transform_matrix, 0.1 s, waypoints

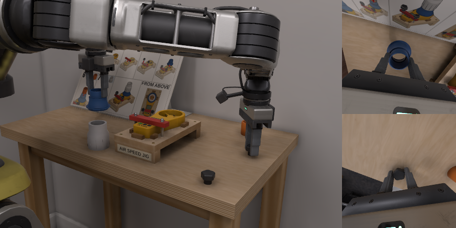R 477 -398 21, 0 0 -100, 77 64 0, 30. L 447 115 100, 0 0 -100, 0 -100 0, 49. Base. Camera -337 -677 369, 80 52 -30, 55 -84 1
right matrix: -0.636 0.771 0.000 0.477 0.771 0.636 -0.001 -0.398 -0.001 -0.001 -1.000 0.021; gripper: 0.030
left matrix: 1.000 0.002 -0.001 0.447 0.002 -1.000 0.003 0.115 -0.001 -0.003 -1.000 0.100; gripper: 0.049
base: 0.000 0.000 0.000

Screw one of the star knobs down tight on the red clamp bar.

right matrix: -0.735 0.678 -0.001 0.467 0.678 0.735 0.002 -0.375 0.002 0.001 -1.000 0.063; gripper: 0.020
left matrix: 1.000 0.002 0.004 0.447 0.002 -1.000 -0.004 0.115 0.004 0.004 -1.000 0.100; gripper: 0.039
